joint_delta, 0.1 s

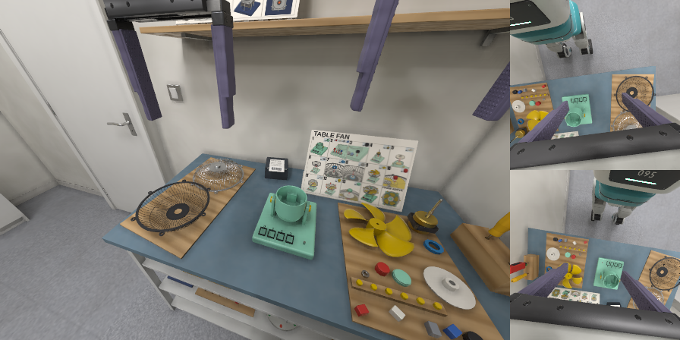R joints 155 8 -133 61 -24 106 -144, 428 -107 505, 0 0 -100, 0 100 0, 128. L joints 158 31 -125 83 143 -105 41, 390 209 475, 0 0 -100, 0 100 0, 128. Torso joints 387. Base. Head 17 34. Camera 156 26 555, 79 24 -56, 29 -96 0

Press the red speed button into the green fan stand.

R505502501506501498502500 L503502501503501499502500 B542502544
